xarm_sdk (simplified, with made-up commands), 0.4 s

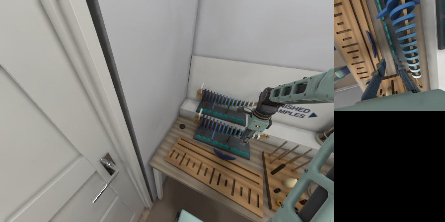R 532 -33 167, 1 0 -100, 100 -5 1, 27. Base. Camera -4 173 699, 69 34 -64, 44 -90 0
arm.set_servo_cartesian([532.1, -33.0, 167.1, 179.5, 0.0, 87.2])
arm.set_gripper_position(165)
base.move(0.0, 0.0, 0.0)

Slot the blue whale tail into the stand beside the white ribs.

arm.set_servo_cartesian([477.0, 24.0, 112.7, 179.9, 0.0, 85.2])
arm.set_gripper_position(146)
base.move(-0.1, 0.0, 0.0)
